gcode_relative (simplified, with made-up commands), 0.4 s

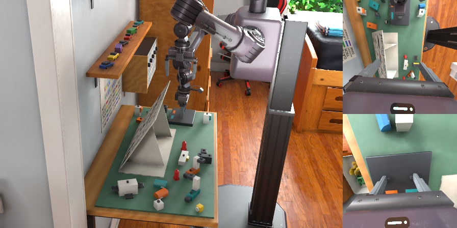R 365 -145 40, 0 0 -100, -5 100 0, 74. L 354 79 341, 0 0 -100, -100 2 0, 110. Base. Camera 94 1689 954, 16 -88 -45, -98 -20 4

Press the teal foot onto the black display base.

T1 G91 G1 X-2.1 Y-0.4 Z-0.2 A-0.2 B-0.2 C0.0 S67.0
T2 G91 G1 X0.0 Y0.3 Z0.0
